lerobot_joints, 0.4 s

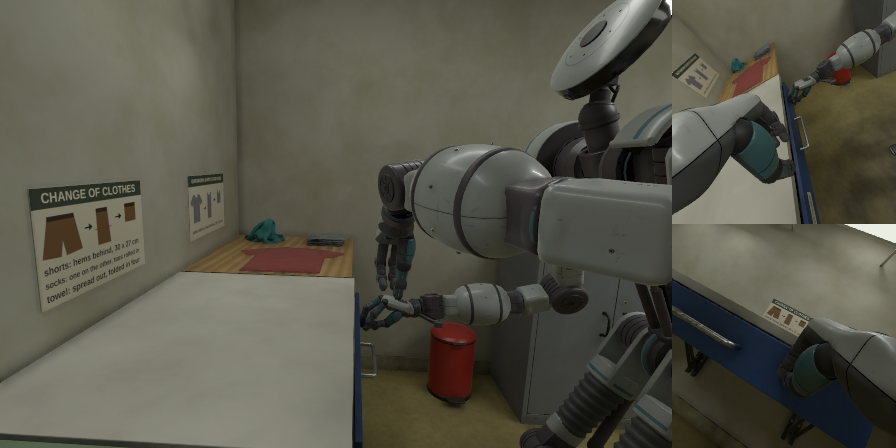R joints -1 21 6 107 128 -18 -106, 580 -297 756, 75 25 -61, 58 18 80, 0, tips 14 56 148, 26 60 153, 4 64 154. L joints 98 59 -79 126 -87 57 165, 543 104 1034, 0 0 -100, -20 98 0, 35, tips 22 -30 153, 30 -85 155, 6 -85 155. Torso joints 489. Base. Camera 627 878 1291, 6 -99 -16, -100 -6 2
{"right_j1.pos": -1.2, "right_j2.pos": 21.3, "right_j3.pos": 5.5, "right_j4.pos": 106.8, "right_j5.pos": 127.7, "right_j6.pos": -17.7, "right_j7.pos": -106.1, "right_grip.pos": 0, "right_thumb_x.pos": 14.0, "right_thumb_y.pos": 56.1, "right_thumb_z.pos": 148.0, "right_index_x.pos": 25.8, "right_index_y.pos": 60.1, "right_index_z.pos": 153.1, "right_middle_x.pos": 4.0, "right_middle_y.pos": 64.4, "right_middle_z.pos": 154.1, "left_j1.pos": 97.8, "left_j2.pos": 59.4, "left_j3.pos": -79.0, "left_j4.pos": 125.5, "left_j5.pos": -87.3, "left_j6.pos": 57.5, "left_j7.pos": 164.6, "left_grip.pos": 29, "left_thumb_x.pos": 21.5, "left_thumb_y.pos": -30.4, "left_thumb_z.pos": 153.1, "left_index_x.pos": 29.8, "left_index_y.pos": -85.5, "left_index_z.pos": 154.6, "left_middle_x.pos": 5.8, "left_middle_y.pos": -85.5, "left_middle_z.pos": 154.6, "t1.pos": 489.3, "forward.pos": 0.0, "left.pos": 0.0, "turn_left.pos": 0.0}

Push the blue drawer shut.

{"right_j1.pos": 0.0, "right_j2.pos": 21.9, "right_j3.pos": 4.8, "right_j4.pos": 106.0, "right_j5.pos": 127.3, "right_j6.pos": -17.1, "right_j7.pos": -105.3, "right_grip.pos": 0, "right_thumb_x.pos": 18.2, "right_thumb_y.pos": 49.9, "right_thumb_z.pos": 149.4, "right_index_x.pos": 33.2, "right_index_y.pos": 64.3, "right_index_z.pos": 155.5, "right_middle_x.pos": 4.3, "right_middle_y.pos": 67.6, "right_middle_z.pos": 155.3, "left_j1.pos": 97.7, "left_j2.pos": 59.4, "left_j3.pos": -79.0, "left_j4.pos": 125.4, "left_j5.pos": -87.3, "left_j6.pos": 57.5, "left_j7.pos": 164.5, "left_grip.pos": 29, "left_thumb_x.pos": 21.6, "left_thumb_y.pos": -30.4, "left_thumb_z.pos": 153.1, "left_index_x.pos": 29.9, "left_index_y.pos": -85.7, "left_index_z.pos": 154.6, "left_middle_x.pos": 5.8, "left_middle_y.pos": -85.4, "left_middle_z.pos": 154.7, "t1.pos": 489.3, "forward.pos": -0.1, "left.pos": -0.1, "turn_left.pos": 0.0}
